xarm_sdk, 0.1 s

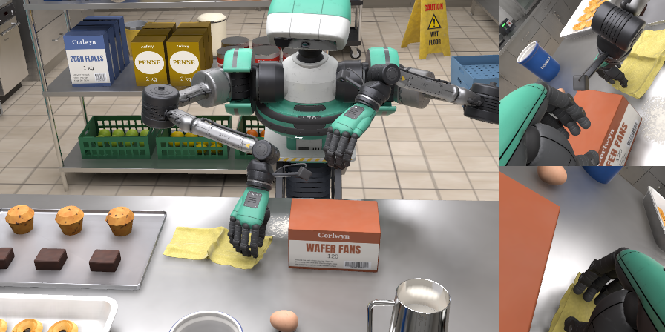R 566 -123 27, 1 -2 -100, 95 -30 2, 27, tips 15 26 124, 21 68 125, 4 67 125, -12 68 122, -27 70 109. L 448 67 197, 9 -10 -99, -73 67 -14, 26, tips 15 -26 124, 21 -67 125, 4 -68 125, -13 -68 122, -27 -70 109. Camera 1702 -12 872, -87 -9 -48, -8 100 -4
right.set_servo_cartesian([566.5, -122.7, 27.3, 179.0, 0.8, 72.5])
right.set_gripper_position(242)
right.move_thumb(15.1, 25.6, 124.0)
right.move_index(20.9, 68.3, 125.2)
right.move_middle(4.2, 67.4, 125.2)
right.move_ring(-12.2, 68.2, 121.8)
right.move_little(-27.5, 70.4, 109.4)
left.set_servo_cartesian([448.2, 67.0, 197.4, -172.2, -0.6, -132.3])
left.set_gripper_position(233)
left.move_thumb(14.8, -26.3, 124.2)
left.move_index(21.1, -67.5, 125.0)
left.move_middle(3.9, -67.7, 125.2)
left.move_ring(-12.6, -68.0, 121.5)
left.move_little(-27.2, -70.3, 108.8)

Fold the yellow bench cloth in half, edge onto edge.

right.set_servo_cartesian([566.7, -122.7, 24.9, 178.9, 0.8, 72.5])
right.set_gripper_position(240)
right.move_thumb(15.3, 25.4, 123.9)
right.move_index(20.9, 68.5, 125.2)
right.move_middle(4.2, 67.3, 125.2)
right.move_little(-27.4, 70.8, 109.4)
left.set_servo_cartesian([448.4, 67.0, 197.3, -172.2, -0.6, -132.3])
left.set_gripper_position(229)
left.move_thumb(14.7, -26.4, 124.2)
left.move_index(21.2, -67.7, 125.1)
left.move_middle(3.9, -67.9, 124.8)
left.move_ring(-12.8, -67.2, 121.2)
left.move_little(-27.3, -70.2, 108.8)
